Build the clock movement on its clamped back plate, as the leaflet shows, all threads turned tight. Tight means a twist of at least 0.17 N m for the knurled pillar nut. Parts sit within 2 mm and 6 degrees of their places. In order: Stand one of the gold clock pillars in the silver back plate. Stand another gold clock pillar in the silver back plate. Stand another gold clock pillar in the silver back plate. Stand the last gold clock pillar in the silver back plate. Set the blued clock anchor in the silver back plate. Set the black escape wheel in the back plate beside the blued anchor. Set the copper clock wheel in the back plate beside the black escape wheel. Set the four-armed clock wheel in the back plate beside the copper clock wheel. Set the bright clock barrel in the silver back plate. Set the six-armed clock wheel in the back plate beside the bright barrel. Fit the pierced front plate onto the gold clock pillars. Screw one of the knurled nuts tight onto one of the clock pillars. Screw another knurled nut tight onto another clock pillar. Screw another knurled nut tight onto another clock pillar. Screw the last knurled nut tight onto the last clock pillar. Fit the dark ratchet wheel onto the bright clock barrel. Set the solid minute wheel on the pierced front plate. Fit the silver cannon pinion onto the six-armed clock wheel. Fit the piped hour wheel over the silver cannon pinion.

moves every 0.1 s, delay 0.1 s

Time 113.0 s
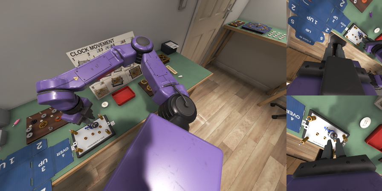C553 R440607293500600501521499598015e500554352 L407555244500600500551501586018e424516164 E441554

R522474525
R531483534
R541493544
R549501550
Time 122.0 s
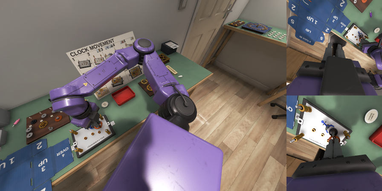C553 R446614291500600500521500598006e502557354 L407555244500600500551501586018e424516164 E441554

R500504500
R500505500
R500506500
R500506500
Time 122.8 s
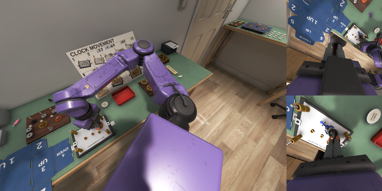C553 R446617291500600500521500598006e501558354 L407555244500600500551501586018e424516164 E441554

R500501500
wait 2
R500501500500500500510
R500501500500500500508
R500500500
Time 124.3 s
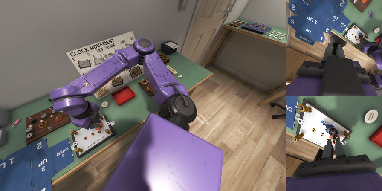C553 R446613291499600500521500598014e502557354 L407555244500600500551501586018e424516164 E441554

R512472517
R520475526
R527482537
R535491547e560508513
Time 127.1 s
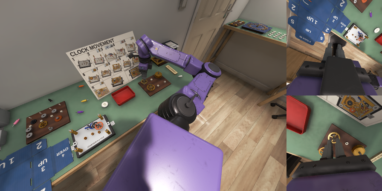C553 R504613372500600500521500598014e579578341 L407555244500600500551501586018e424516164 E441554

R499504500
R500507500
R500509499
R500511499
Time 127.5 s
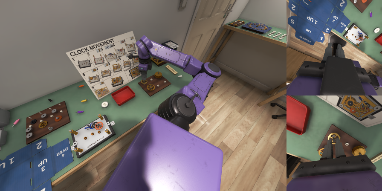C553 R503615372500600500521500598014e579578341 L407555244500600500551501586018e424516164 E441554

R500511499
R500510500
R500508500
R500505500
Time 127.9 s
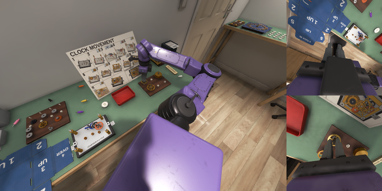C553 R503619372500600500521500598014e580579341 L407555244500600500551501586018e424516164 E441554

hold
hold
hold
R500500500500500500486
hold
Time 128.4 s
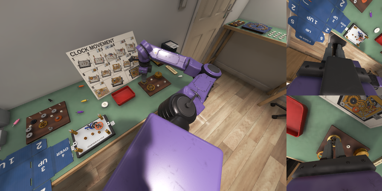C553 R503619372500600500521500598014e580579341 L407555244500600500551501586018e424516164 E441554

hold
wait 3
R500499500
R500497500
R500494500
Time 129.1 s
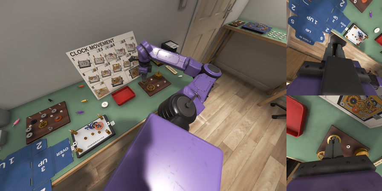C553 R503619372500600500521500598006e580579341 L407555244500600500551501586018e424516164 E441554

R500490500
R499486499
R498483497
R495480492
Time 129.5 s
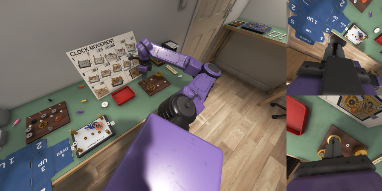C553 R503616372500600500521500598006e580579341 L407555244500600499551501586018e424516164 E441554

R490477485
R484476474
R477476465
R469478453
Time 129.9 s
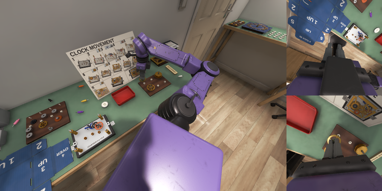C553 R500609366500600500521500598006e578577343 L407555244500600499551501586018e424516164 E441554

R463480445
R459485437
R457489434
R456492431
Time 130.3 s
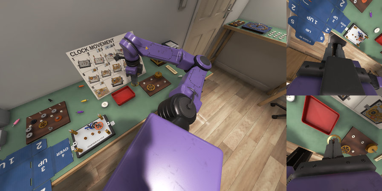C553 R488602348500600501521499598006e569573350 L407555244500600499551501586018e424516164 E441554

R455495430
R454496430
R454496430
R454494430e420470508
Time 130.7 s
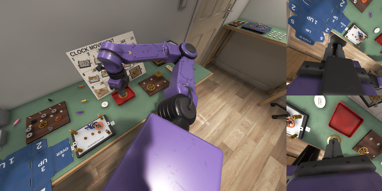C553 R473600325501600501521498598006e551563358 L407555244500600499551501586018e424516164 E441554

R454493430498500501500e416476501
R456493431
R458495434
R463499442
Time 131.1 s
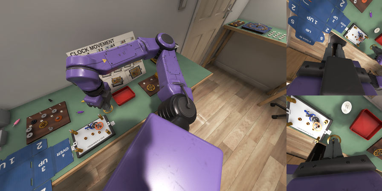C553 R460599305501600501521499598006e523554359 L407555244500600499551501586018e424516164 E441554

R469505451
R476513464
R483520475
R489525485
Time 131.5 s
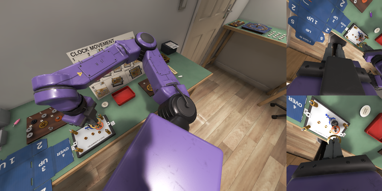C553 R449601287501600500521500598006e503551353 L407555244500600500551501586018e424516164 E441554

R494528493
R498526497
R499522499
R500516500
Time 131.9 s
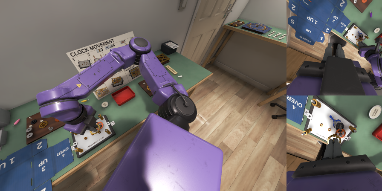C553 R447609284500600500521500598006e497555351 L407555244500600500551501586018e424516164 E441554

R500511500
hold
hold
hold
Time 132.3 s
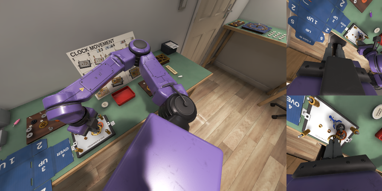C553 R447613284500600500521500598006e497557352 L407555244500600500551501586018e424516164 E441554

hold
R500500500
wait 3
R500501500
R500503500
R500505500
R500505500
R501506500
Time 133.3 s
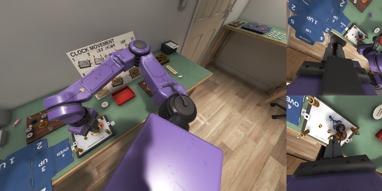C553 R446614284500600500521500598006e497557352 L407555244500600500551501586018e424516164 E441554

R501506500
R501506500
R500505500
hold
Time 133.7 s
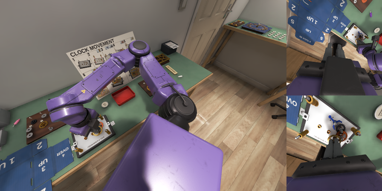C553 R447616284500600500521500598006e497558352 L407555244500600500551501586018e424516164 E441554

hold
R500501500500500500510
R500501500500500500508
hold
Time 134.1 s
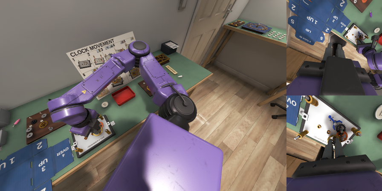C553 R447617284500600500521500598014e497559352 L407555244500600500551501586018e424516164 E441554

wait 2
R500499500
hold
R500497500
R500495500
R500491500
